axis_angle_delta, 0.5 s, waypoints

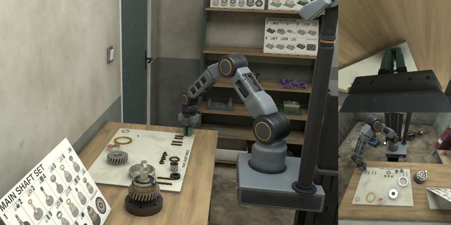R 424 -335 24, 0 0 -100, -96 29 0, 10. Base. Camera 269 1510 793, 13 -93 -34, -99 -15 2

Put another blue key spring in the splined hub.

position: 0.0 0.0 -0.2; gripper: 0.0
base: 0.0 0.0 0.0
